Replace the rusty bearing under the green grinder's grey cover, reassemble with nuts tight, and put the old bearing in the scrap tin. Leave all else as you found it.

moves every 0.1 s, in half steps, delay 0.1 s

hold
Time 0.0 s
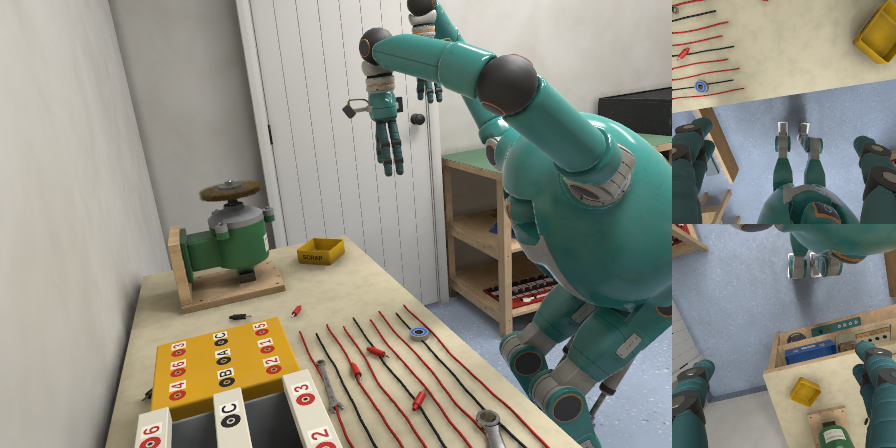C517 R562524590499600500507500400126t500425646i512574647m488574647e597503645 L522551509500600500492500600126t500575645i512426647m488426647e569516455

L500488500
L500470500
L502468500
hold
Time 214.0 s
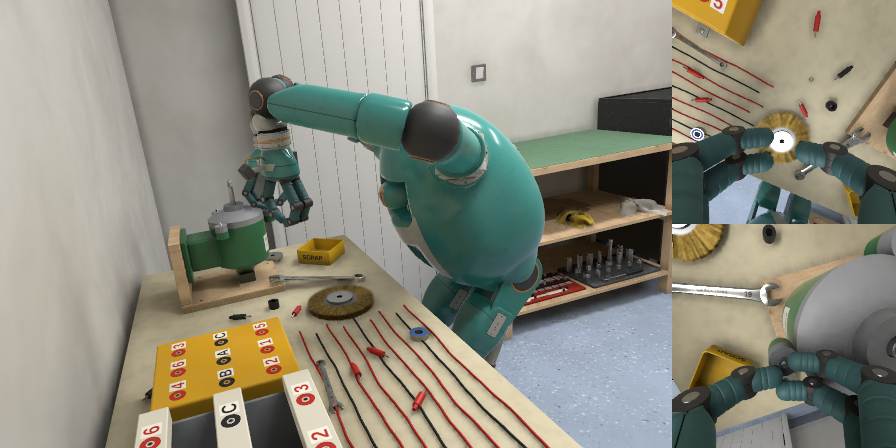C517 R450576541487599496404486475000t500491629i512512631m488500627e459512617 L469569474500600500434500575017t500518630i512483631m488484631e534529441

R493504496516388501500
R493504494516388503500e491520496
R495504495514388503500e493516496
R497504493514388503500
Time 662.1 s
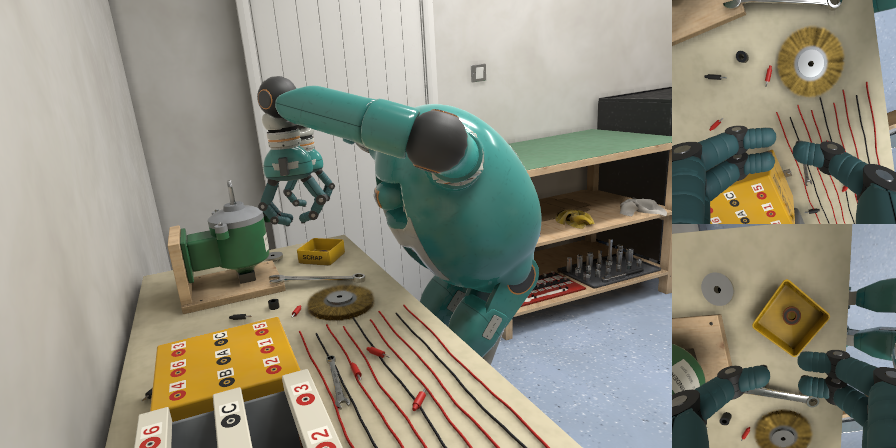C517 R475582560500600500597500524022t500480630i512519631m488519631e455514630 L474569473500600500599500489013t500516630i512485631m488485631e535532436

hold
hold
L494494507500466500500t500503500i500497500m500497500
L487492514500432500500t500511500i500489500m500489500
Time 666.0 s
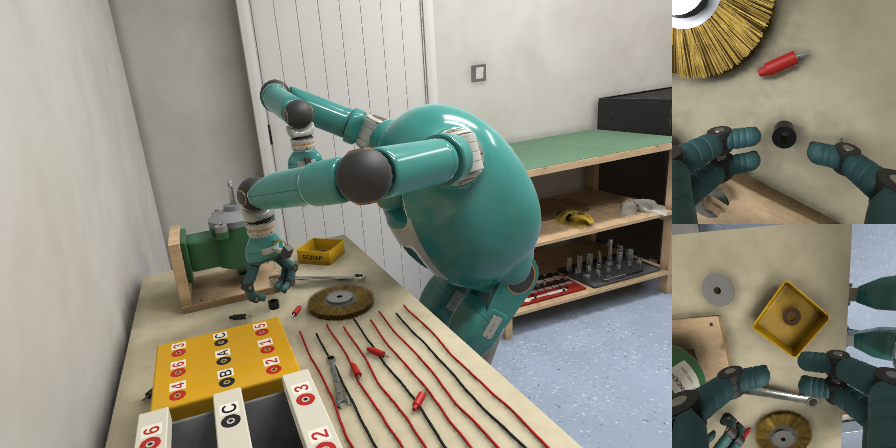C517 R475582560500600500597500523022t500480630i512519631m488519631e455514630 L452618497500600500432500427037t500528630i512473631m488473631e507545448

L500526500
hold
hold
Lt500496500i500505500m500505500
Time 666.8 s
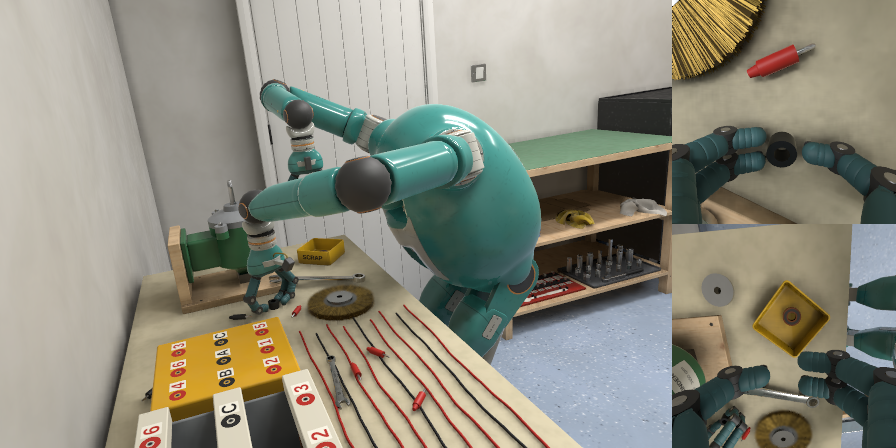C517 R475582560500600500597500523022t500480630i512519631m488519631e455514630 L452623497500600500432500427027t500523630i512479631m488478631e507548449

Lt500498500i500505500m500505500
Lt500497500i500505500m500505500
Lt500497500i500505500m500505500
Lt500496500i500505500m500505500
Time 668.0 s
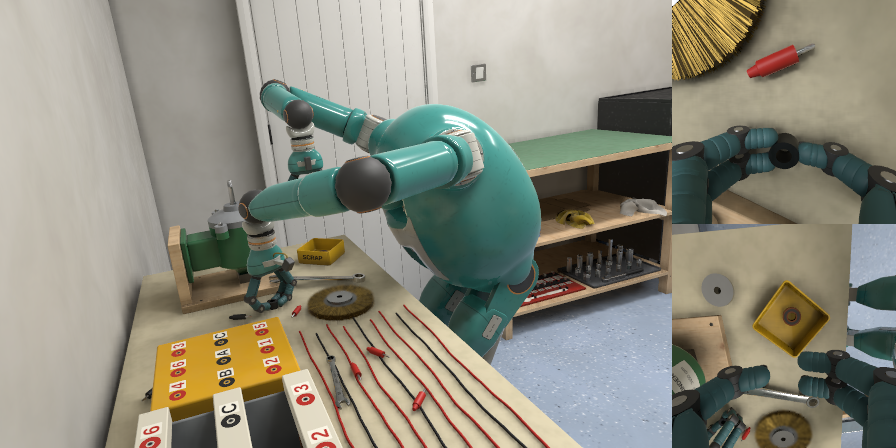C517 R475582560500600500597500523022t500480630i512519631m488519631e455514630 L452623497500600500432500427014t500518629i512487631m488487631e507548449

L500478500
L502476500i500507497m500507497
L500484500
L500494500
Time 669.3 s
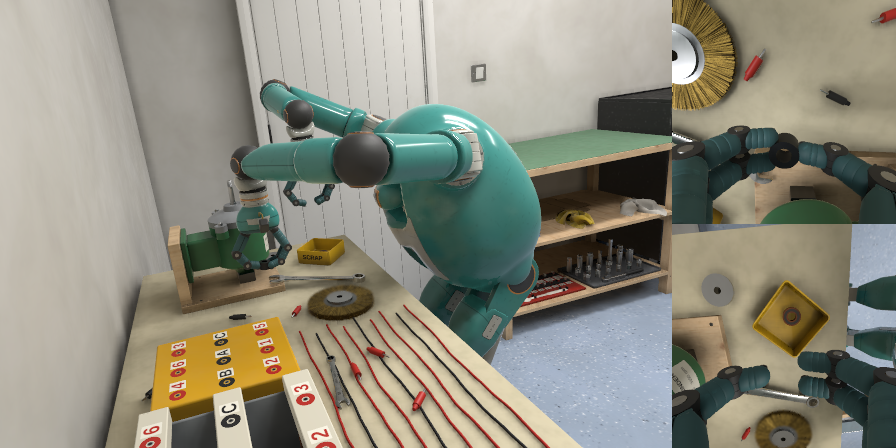C517 R475582560500600500597500523022t500480630i512519631m488519631e455514630 L450596501499600500400499491014t500518629i512487631m488487631e506537451

L490420529500598500500
L488420530498600500500e479470530
L485420532498600500500e476468536
L485422534500600500500e478470536
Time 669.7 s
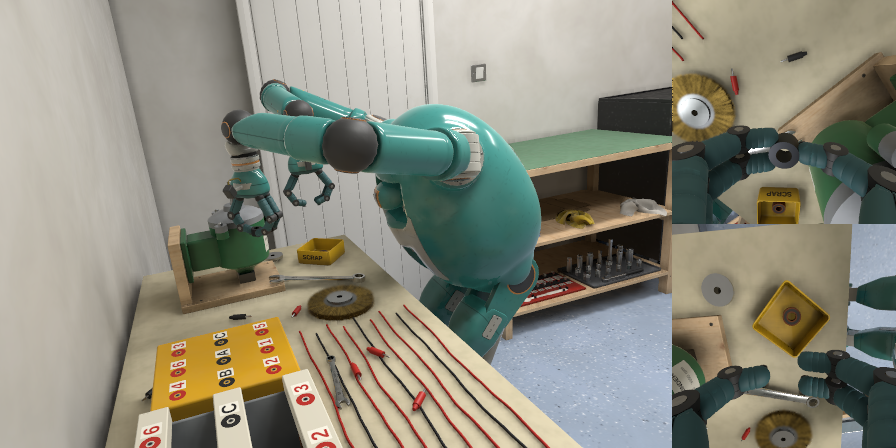C517 R475582560500600500597500523022t500480630i512519631m488519631e455514630 L447578507500600500420500560014t500518629i512487631m488487631e502531457

L484424536500600500500
L484426538500600500500e479466545
L483428541500598500500e481454551
L480430545500598500500e484448558
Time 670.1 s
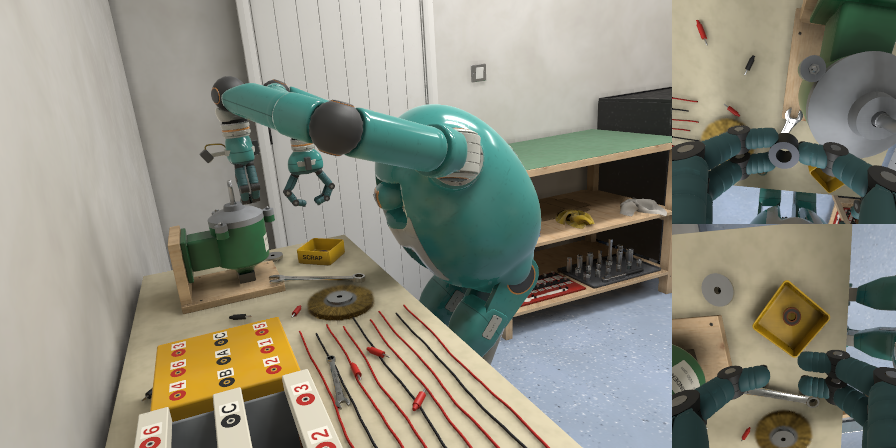C517 R475582560500600500597500523022t500480630i512519631m488519631e455514630 L444564514500600501473499596014t500518629i512487631m488487631e498525464

L480432549500600500500e489444563
L480440549500596500500e488450567
L480478549500570500500e489472555
L480514547500542500500e483496541
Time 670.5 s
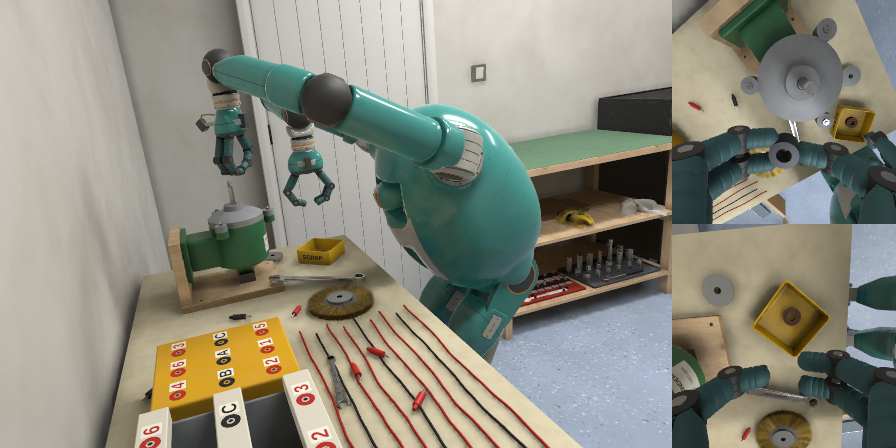C517 R475582560500600500597500523022t500480630i512519631m488519631e455514630 L440550525501600500542499591014t500518629i512487631m488487631e495514478

L486520528500520500500
hold
L500502500
hold
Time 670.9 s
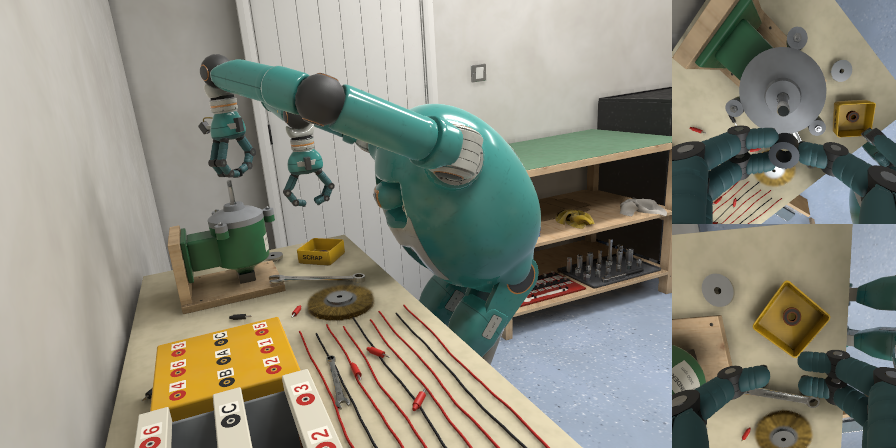C517 R475582560500600500597500523022t500480630i512519631m488519631e455514630 L437553530501600500554499584014t500518629i512487631m488487631e493514484

L498500502500500502500
L484500507497500505500
L474500515494500509500
L472506517494500509500
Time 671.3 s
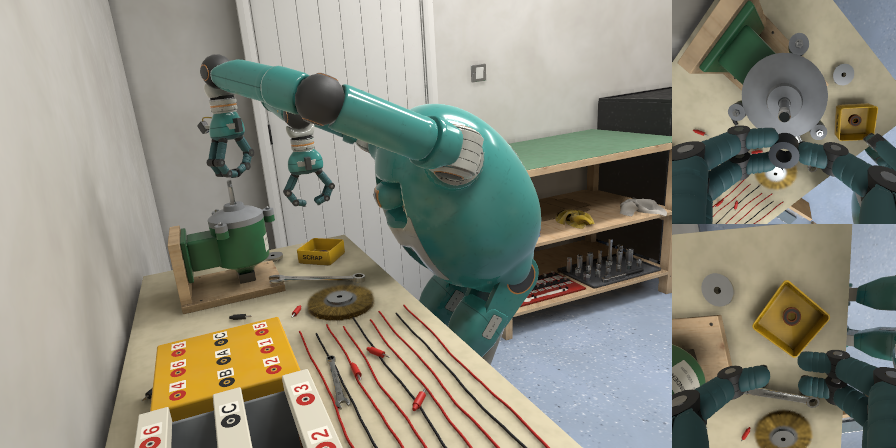C517 R475582560500600500597500523022t500480630i512519631m488519631e455514630 L434553531497600498554503584014t500518629i512487631m488487631e492514486

L477510514494500509500t500493498i500508496m500508495
L486508507494500507500
hold
L500504500
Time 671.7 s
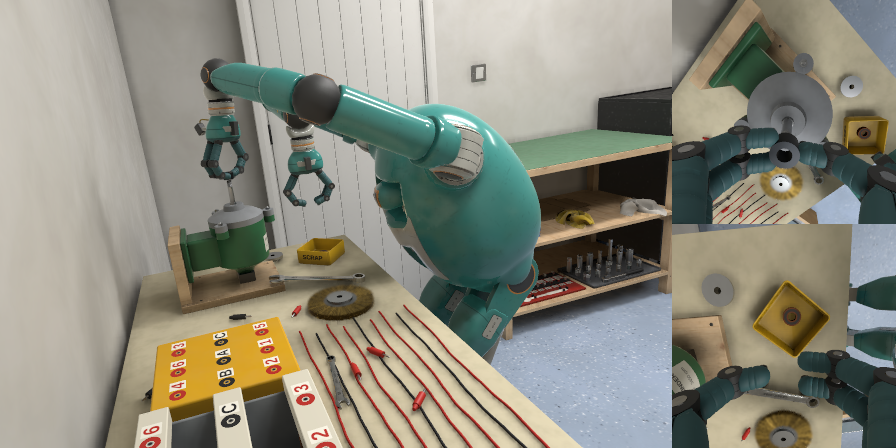C517 R475582560500600500597500523022t500480630i512519631m488519631e455514630 L431555533493600494554509584014t500518629i512487631m488487631e491514489

L500508498
L500510498
L500508500
hold
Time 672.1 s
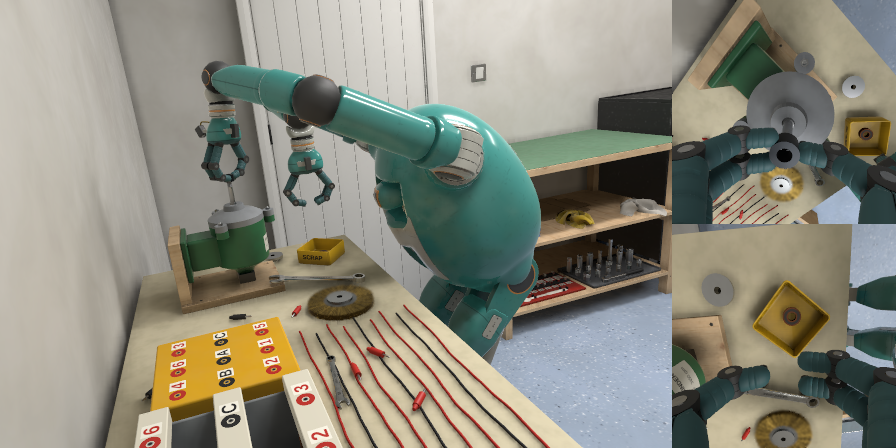C517 R475582560500600500597500523022t500480630i512519631m488519631e455514630 L431556533492600494554509584014t500518629i512487631m488487631e490515488

L500502500
hold
hold
L500510500
L500522500
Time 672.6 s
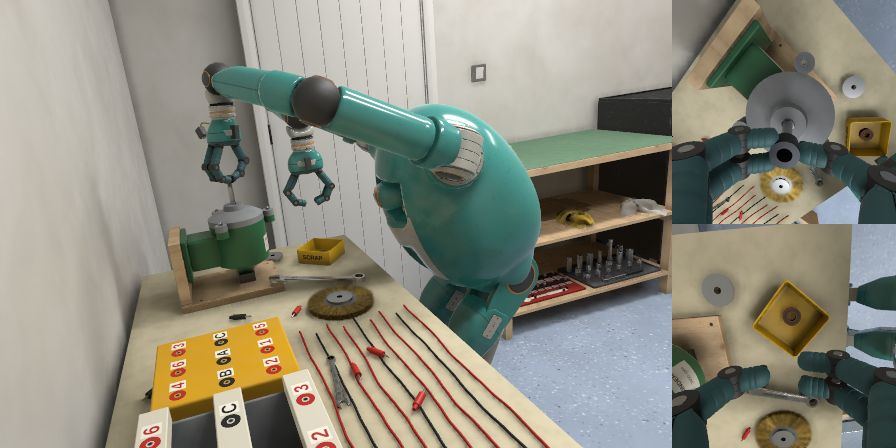C517 R475582560500600500597500523022t500480630i512519631m488519631e455514630 L431557533492600494554509584014t500518629i512487631m488487631e490515488

L500526500
L500526500
L500526500
L500526500
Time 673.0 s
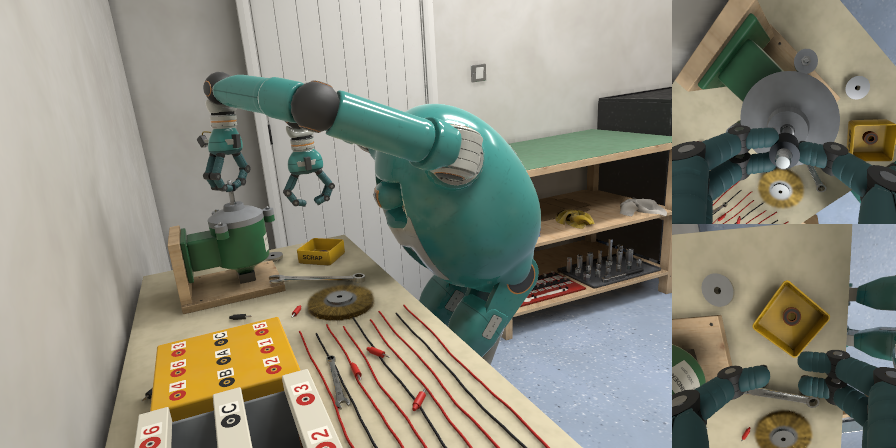C517 R475582560500600500597500523022t500480630i512519631m488519631e455514630 L431563533492600494554509584014t500518629i512487631m488487631e490517487

L500524500
L500524500
L500518500
L500512500
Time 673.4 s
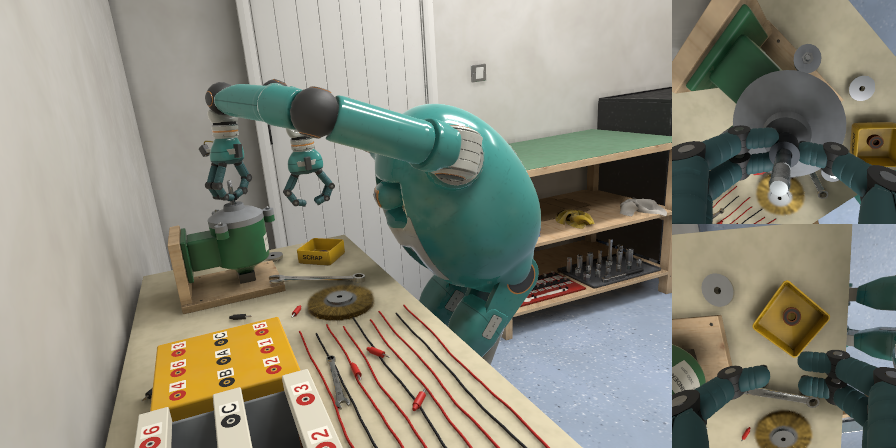C517 R475582560500600500597500523022t500480630i512519631m488519631e455514630 L431568533493600494554509584014t500518630i512487631m488487631e489519485

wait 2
Lt500495498i500506496m500506496
Lt500498500i500502499m500502499
Lt500501500i500499500m500499500
Lt500502500i500498500m500498500
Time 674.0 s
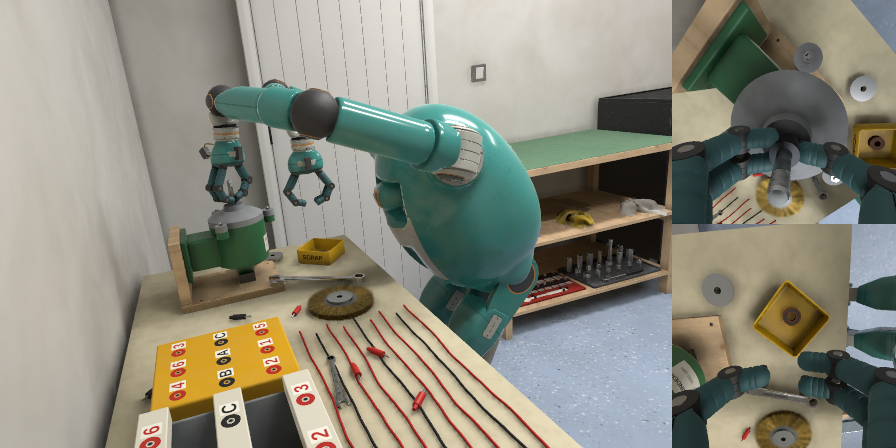C517 R475582560500600500597500523022t500480630i512519631m488519631e455514630 L431569533493600494554509584014t500518630i512487631m488487631e489520485

Lt500504500i500496500m500496500
Lt500505500i500495500m500495500
Lt500511501i500486500m500487500
Lt500507501i500489500m500489500
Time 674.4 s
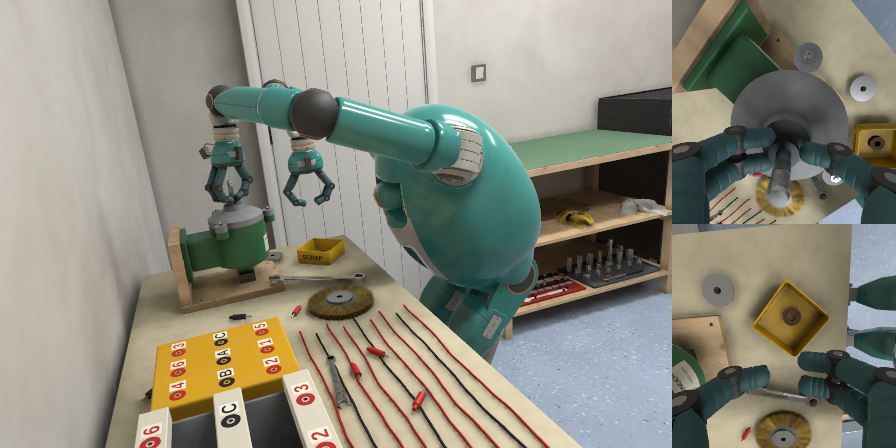C517 R475582560500600500597500523022t500480630i512519631m488519631e455514630 L431569533493600494554509584023t500523630i512483631m488483631e489520485

Lt500504500
Lt500500499i500497499
hold
hold
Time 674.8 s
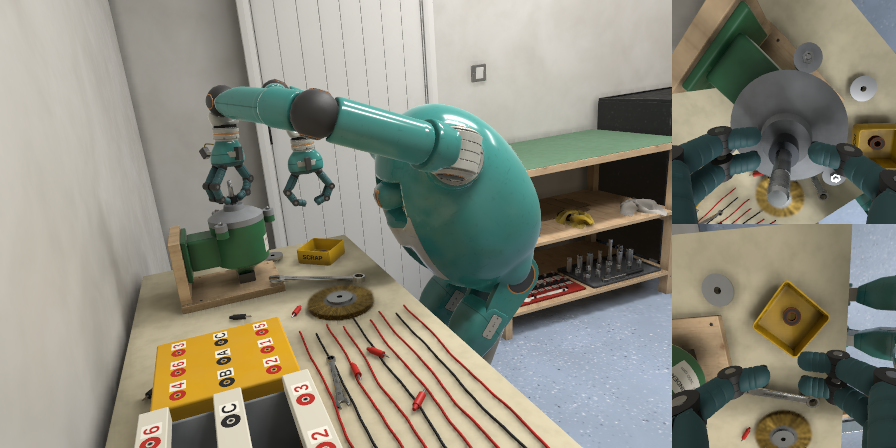C517 R475582560500600500597500523022t500480630i512519631m488519631e455514630 L431569533493600494554509584038t500528629i512473631m488473631e489520485

L500494500
L500468500
L500438500
L502424500
L502430500
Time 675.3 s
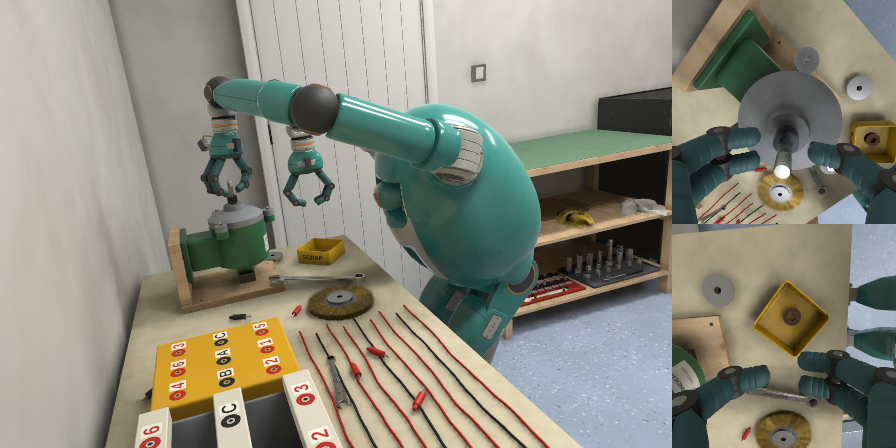C517 R475582560500600500597500523022t500480630i512519631m488519631e455514630 L431560533492600494554509584038t500528629i512473630m488473631e490516488

L500458500
hold
hold
L500500500
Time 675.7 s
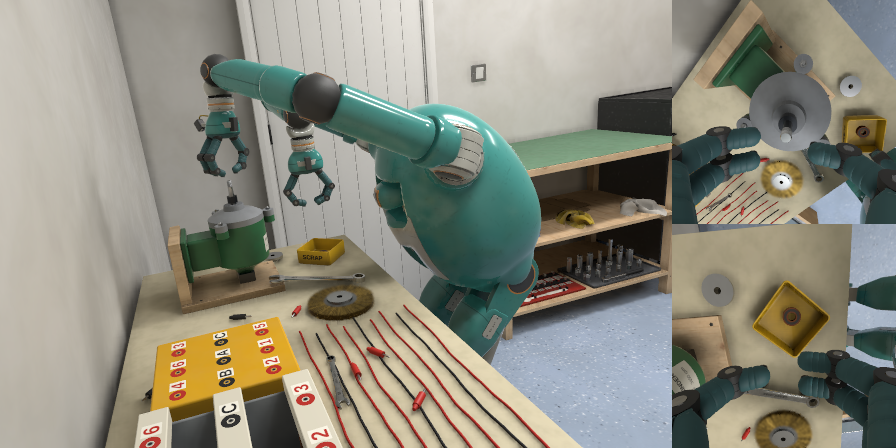C517 R475582560500600500597500523022t500480630i512519631m488519631e455514630 L431553533493600494554509584038t500528629i512473630m488473631e491513490

Li500499501
Lt500510505i500490506m500491505
Lt500533510i500466512m500466511
Lt500558504i500440505m500440505
Lt500560493i500437493m500436493
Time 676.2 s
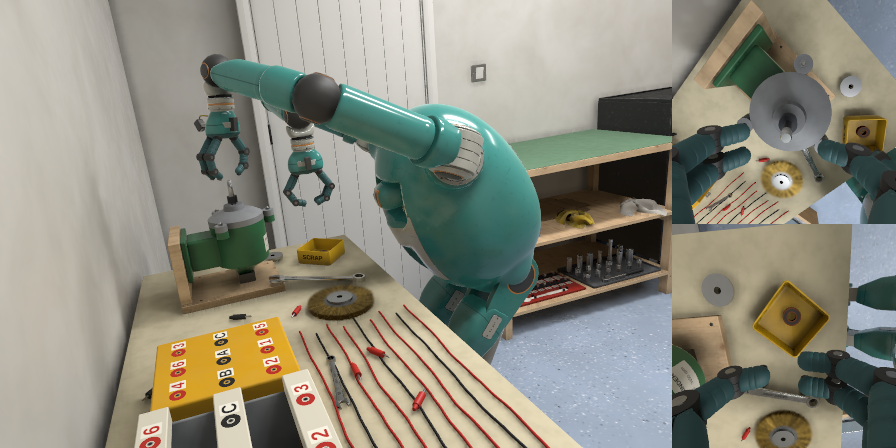C517 R475582560500600500597500523022t500480630i512519631m488519631e455514630 L431552533492600494554509584096t500556640i512444643m488444642e491513490

Lt500543488i500457488m500457488
Lt500523488i500477488m500478488
Li500491494
Lm500496497
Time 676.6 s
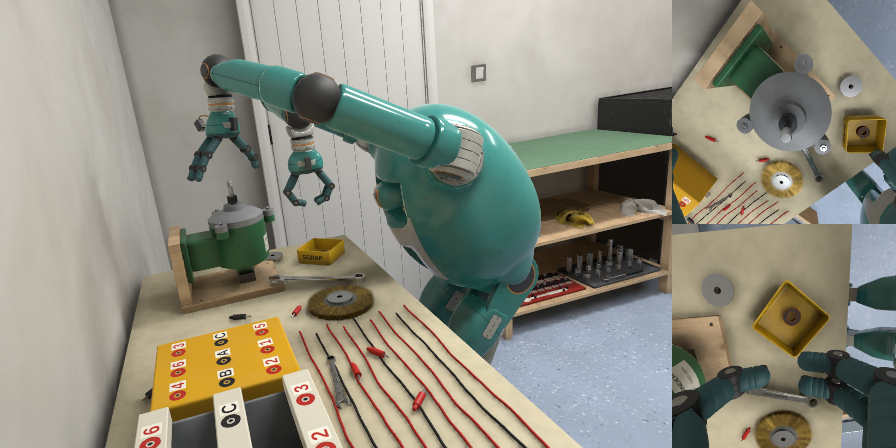C517 R475582560500600500597500523022t500480630i512519631m488519631e455514630 L431552533492600494554509584126t500599628i512400630m488400630e491513490

Lt500502499
Rt500494506i500506506m500506506
Rt500479514i500523515m500523515
Rt500458517i500542517m500542517
Rt500453510i500548510m500548510
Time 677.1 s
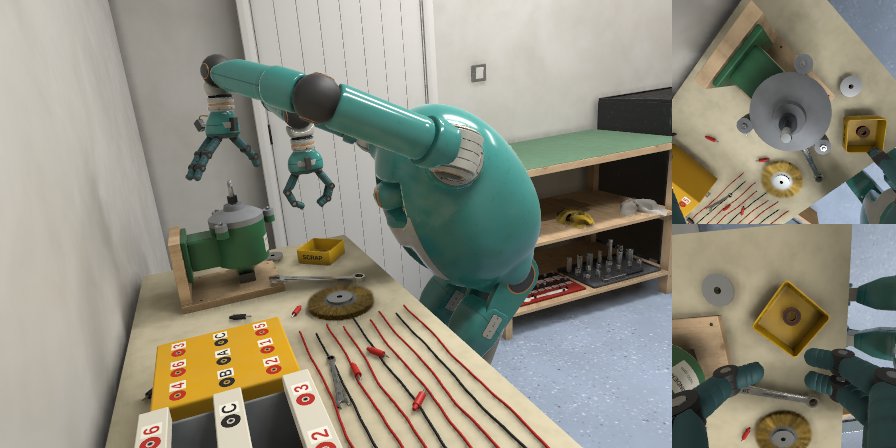C517 R475582560500600500597500523061t500461643i512539645m488539645e455514630 L431552533492600494554509584126t500602626i512398629m488399629e491513490

Rt500467503i500534502m500534502
Rt500481498i500518498m500518498
hold
hold
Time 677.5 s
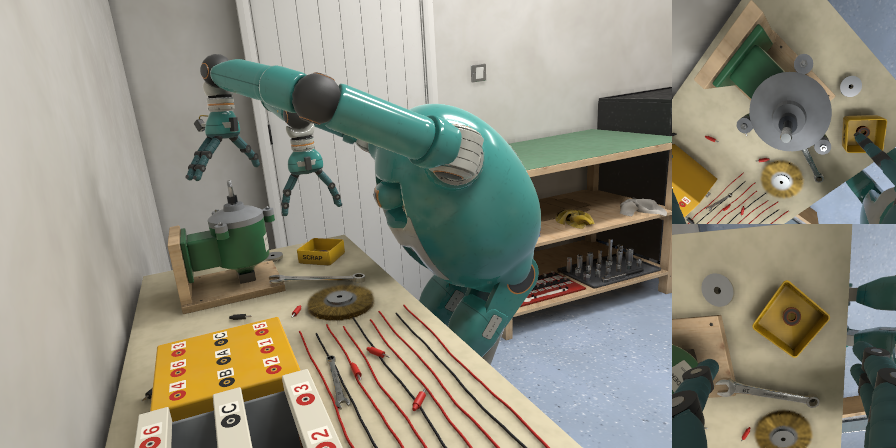C517 R475582560500600500597500523126t500427646i512573647m488573647e455514630 L431552533492600494554509584126t500602626i512398629m488398629e491513490

L524482481500474498500t500496504i500505503m500505503e521480480
R496500501500498500500t500504500i500496500m500496500 L553466462502448498500t500495505i500506504m500506504
R476504509500490500500t500512500i500488500m500488500 L575474446502424498500t500495504i500505503m500506503
R449514518500480500500 L584498440502408498500t500493505i500505503m500506503
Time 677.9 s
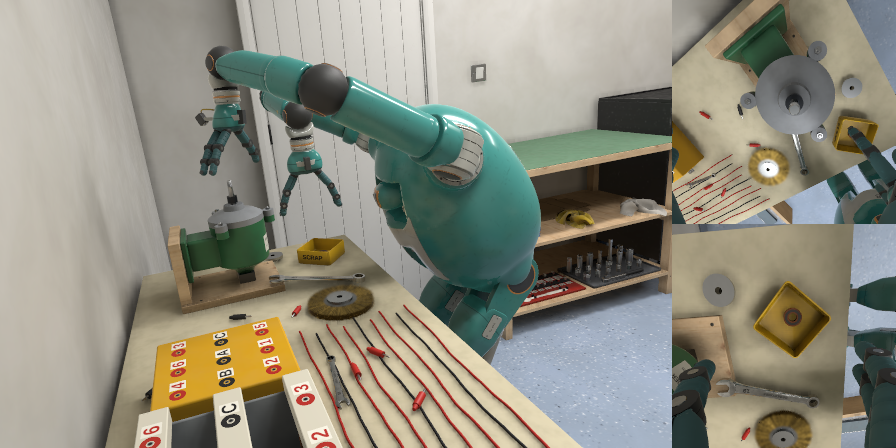C517 R474582560500600500597500525126t500427646i512572647m488572647e455514630 L438548528494600494530508595126t500599629i512402632m488403632e494510485

R429540526500472500500t500510499i500489499m500490499 L582524439502400498500t500495504i500505503
R418564530500468500500t500507499i500490499m500490499 L577544444502398498500i500501501m500500501e557496424
R416576532500468500500t500506500i500489500m500489500 L567564453502398498500t500494504i500503502m500503502e553504431
R418576530500468500500t500506500i500488500m500488500 L558578459504398499500t500498501i500501500m500502501e545512440
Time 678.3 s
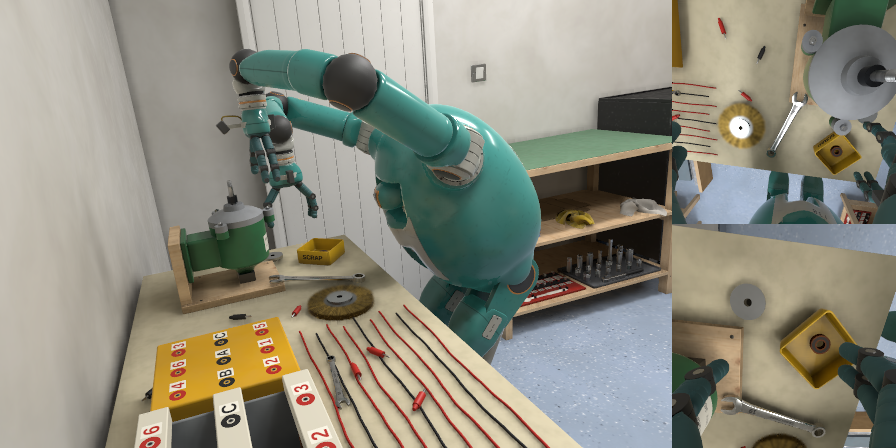C517 R456595567500600500588499547098t500441646i512555646m488556647e451525640 L458557514500600494449505586126t500593634i512406634m488407635e509508464

R425580527500472502500t500506500i500487500m500488500 L553586462504398499500t500500499i500502501m500501500e542518445
R436578523498478502500t500507500i500490500m500490500 L553586462502400500500t500502499i500501500e543518450
R460550516t500508500i500495500m500495500 L553586462502400502500e545520452
Rt500508500i500497500m500496500 L550586463502398502500t500501500e544520454
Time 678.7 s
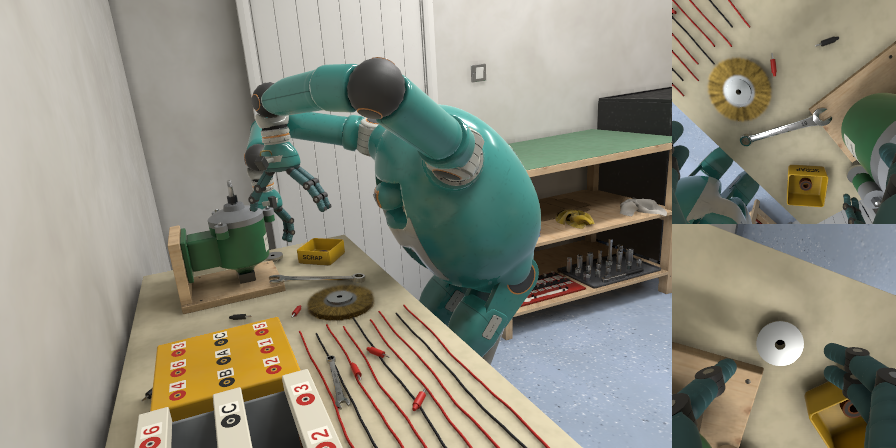C517 R443609572500600500580500560080t500447646i512544646m488545647e450534643 L468573507502600497407503537126t500592634i512408635m488409635e516511455

Rt500509500m500498500 L551588462502398502500e543522458
Rt500501500i500495500m500495500 L553588462502398502500e545522462
Rt500500499i500499500m500499500 L552586464502400502500
Rt500499500i500499500m500499500 L550586465500404502500
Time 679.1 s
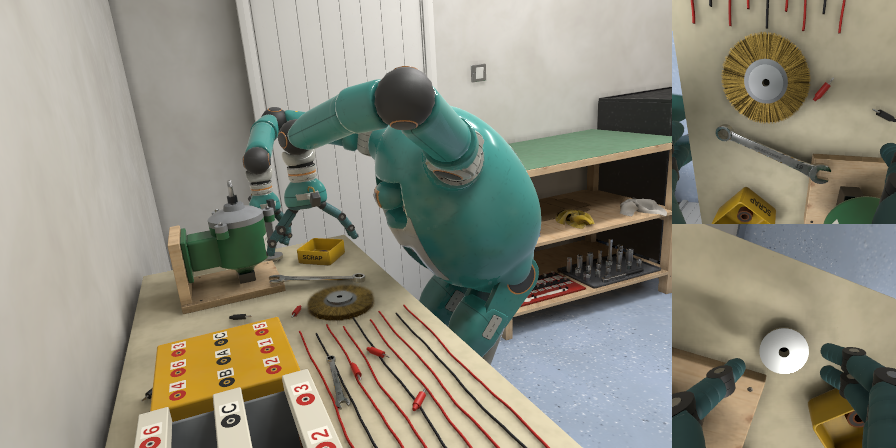C517 R443610572500600500580500560070t500454646i512540647m488541647e450535644 L481595498501600500411501454126t500593634i512408635m488408635e528517444

Rt500508500i500495500m500495500 L548592465500434502500
Rt500503500i500501500m500501500 L543590468500466500500
Rt500502500 L526556481500486500500
hold
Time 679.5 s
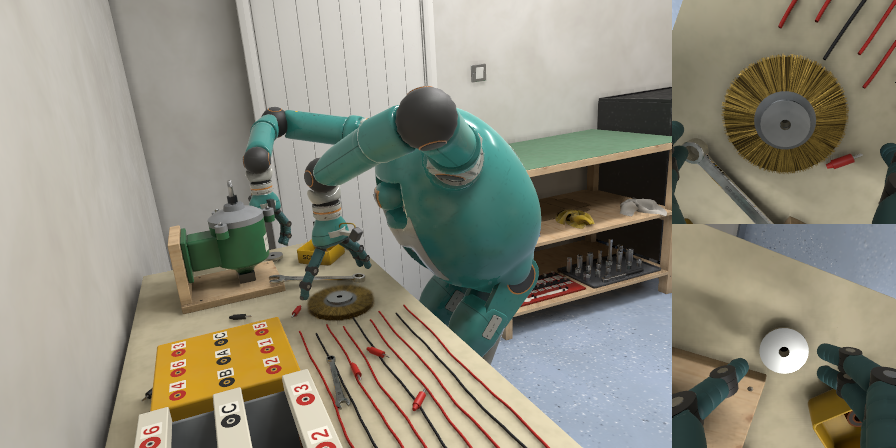C517 R443609572500600500580500560064t500458646i512539647m488539647e450535644 L489611492501600500431501428126t500593634i512408635m488408635e533523439

Ri500502500
hold
hold
R498516498 L500500500
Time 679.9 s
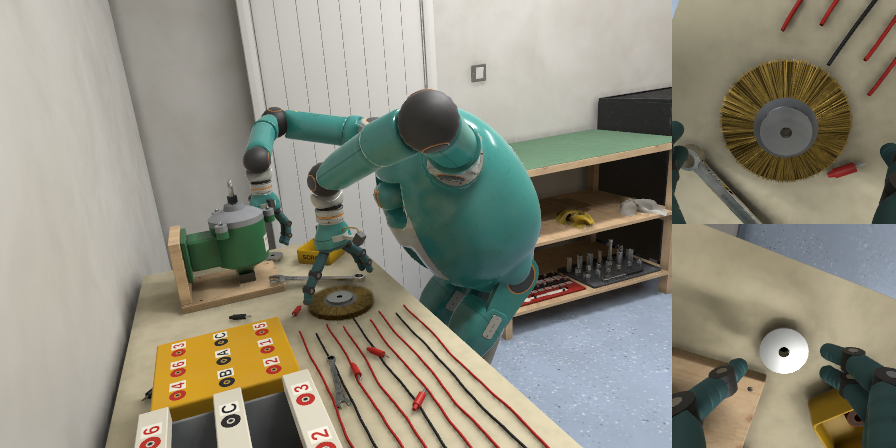C517 R443609572500600500580500560067t500457646i512541647m488541647e450534644 L490612492501600500432500427126t500593634i512408635m488408635e533524439

R498532498
R498540498502500498500e494512491
R498536500
R498520498
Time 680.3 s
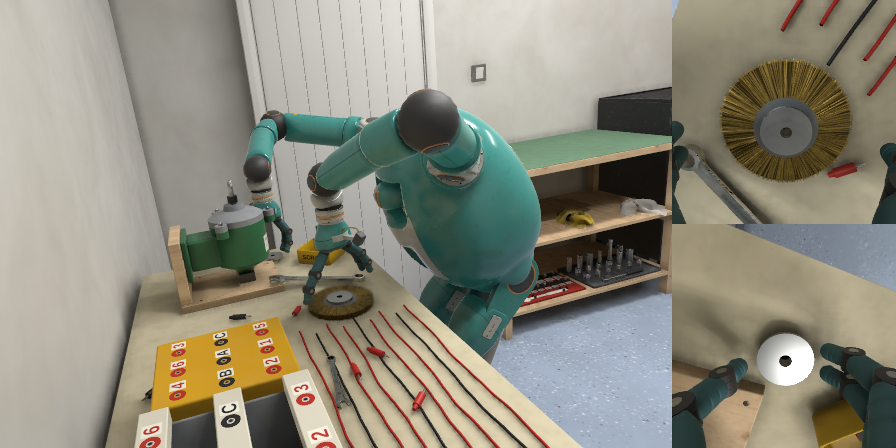C517 R442617571501600501580499560067t500457646i512542647m488542647e448537642 L490612492501600500431500427126t500593634i512408635m488408635e533524439

R500508500
hold
Rt500504500i500496500m500496500
Rt500505500i500495500m500495500
Ri500495500
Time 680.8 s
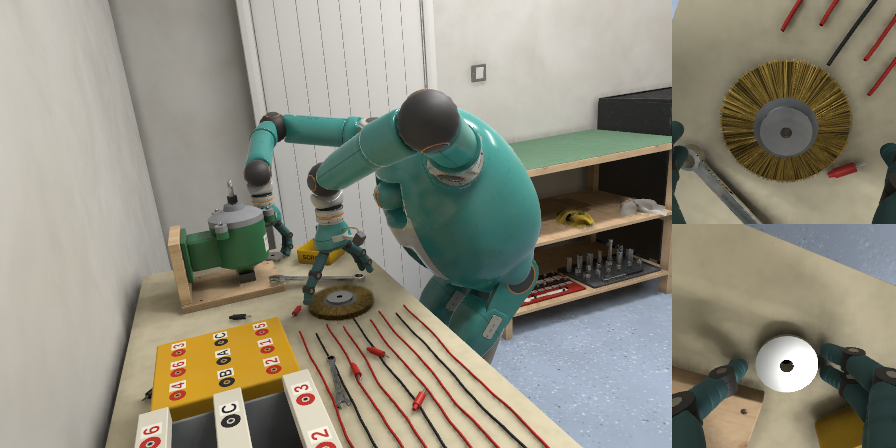C517 R442618571500600501580499560065t500458646i512540647m488540647e448538642 L490612492501600500431500427126t500593634i512408635m488408635e533524439

Rt500505500i500495500m500495500
Rt500505500i500495500m500495500
Rt500505500i500495500m500495500
Rt500505500i500495500m500495500
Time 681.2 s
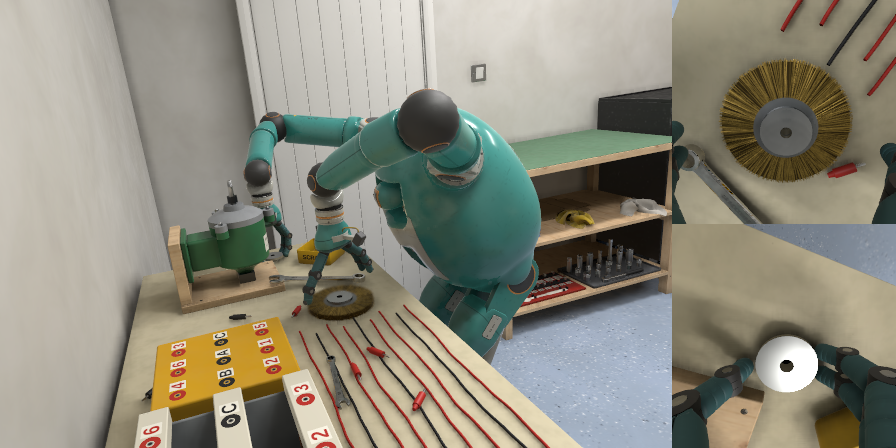C517 R442618571500600501580499560055t500463646i512535647m488535647e448538642 L490612492501600500431500427126t500593634i512408635m488408635e533524439

Rt500505500i500495500m500495500
Rt500501500i500499500m500495500
Rt500506499i500496499m500496499
Rt500513497i500491498m500492498
Rt500519495i500487497m500488497
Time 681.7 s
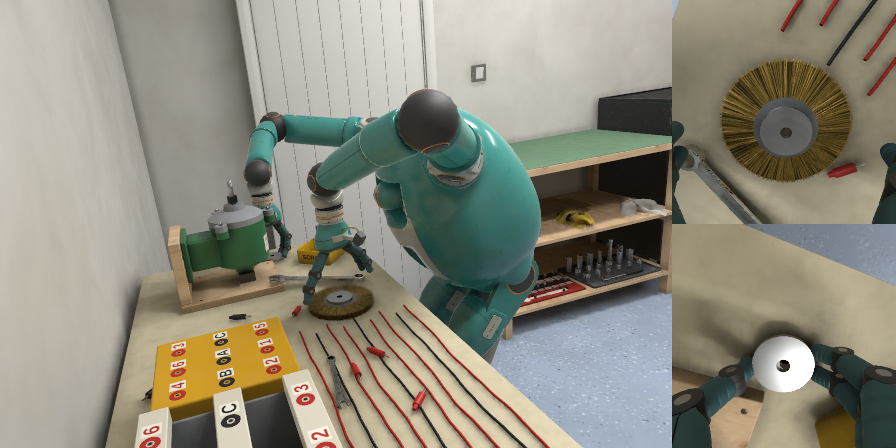C517 R442618571500600501580499560048t500466646i512532647m488531647e448538642 L490612492501600500431500427126t500593634i512408635m488408635e533524439

R500498500t500517495
R500492500t500517495i500486497m500487497
R500484500
R500476500
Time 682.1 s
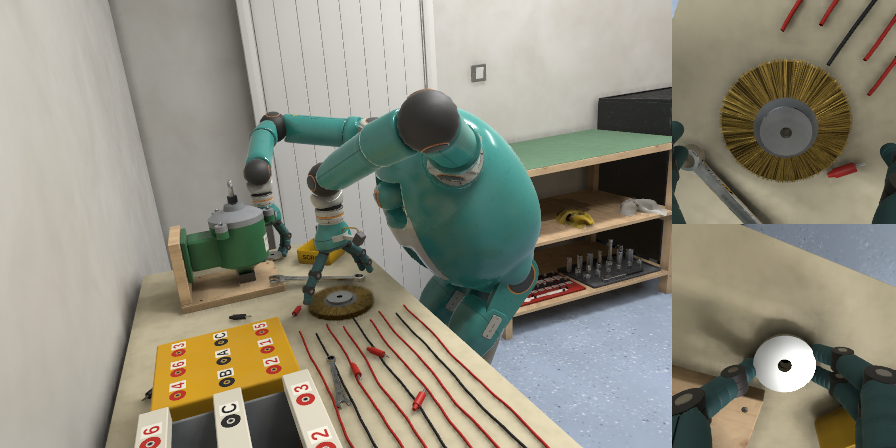C517 R442616571500600501580499560045t500469645i512532646m488531646e449537642 L490612492501600500431500427126t500593634i512408635m488408635e533524439

R500474500
R500482500
hold
hold
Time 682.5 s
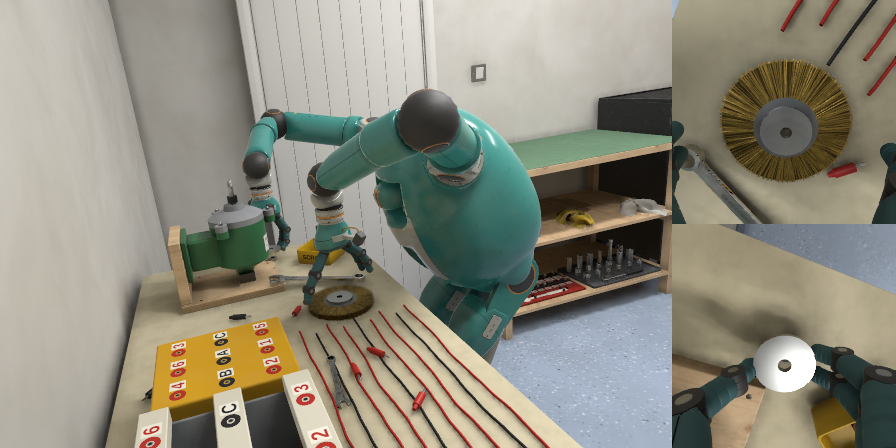C517 R442613571500600501580499560045t500469645i512532646m488531646e449536643 L490612492501600500431500427126t500593634i512408635m488408635e533524439

hold
R499466496500530500500
R495434493500564500500
R494426491500586502500e511456496
R494434489502598502500e510456490
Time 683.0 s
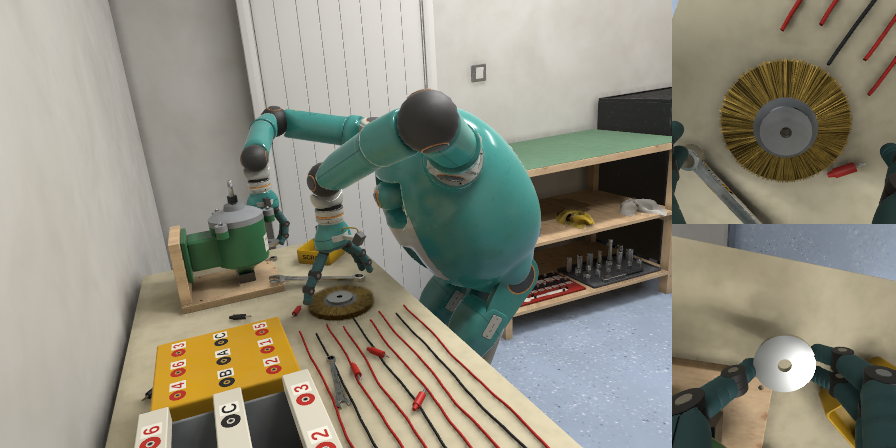C517 R442604570501600500594499533045t500469645i512532646m488531646e450530642 L490612492501600500431500427126t500593634i512408635m488408635e533524439

R493436486502602500500e509462488
R491438484500604500500e510462484
R491438482500604500500e511460484
R491440482502604500500e511462478
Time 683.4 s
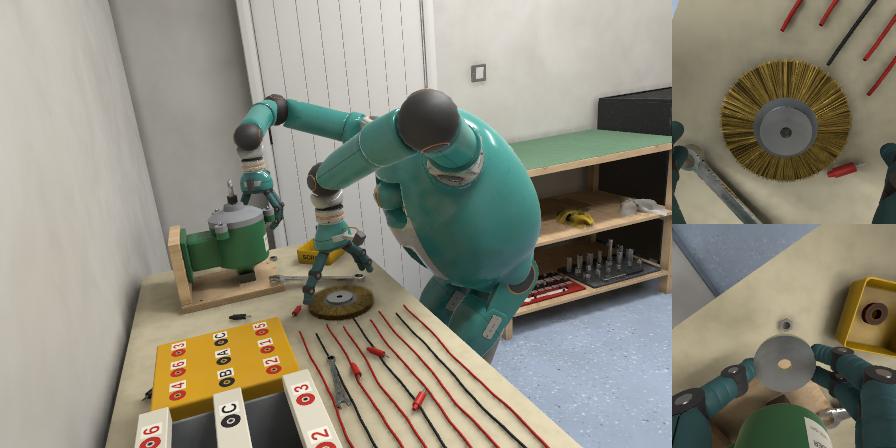C517 R440590567500600500591500458045t500469645i512532646m488531646e453521639 L490612492501600500431500427126t500593634i512408635m488408635e533524439

R490440480502604502500e511464478
R488440477502604502500e513462476
R488442477500604502500e514462472
R488442477500604502500e516462473
